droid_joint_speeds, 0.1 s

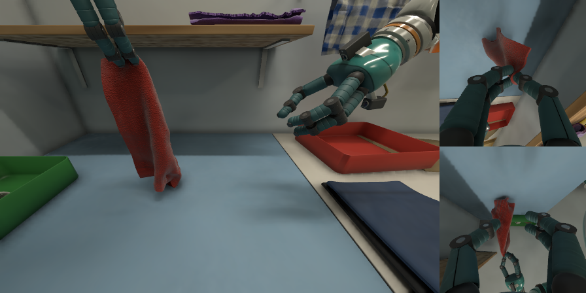R joints 101 73 -108 102 -23 39 2, 457 -131 208, 2 74 -67, -100 -3 -7, 40, tips 0 -29 145, 12 28 146, -12 28 146. L joints 124 67 -102 113 -84 65 87, 484 156 308, 38 -3 -93, 89 29 35, 0, tips 0 8 146, 12 -7 147, -12 -6 148. Torso joints 485. Base. Head 0 29. Camera 199 0 289, 88 0 -48, 0 -100 0

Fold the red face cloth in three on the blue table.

[0.00, 0.00, 0.00, 0.00, 0.00, 0.00, 0.00, 0.68, 0.000, 0.000, 0.000, 0.000, 0.000, 0.000, 0.000, 0.000, 0.000, 0.14, -0.08, 0.16, -0.02, 0.15, 0.13, -0.23, 1.00, 0.000, 0.000, 0.000, 0.000, 0.000, 0.000, 0.000, 0.000, 0.000, 0.000, 0.000, 0.000, 0.00, 0.00, 0.00]
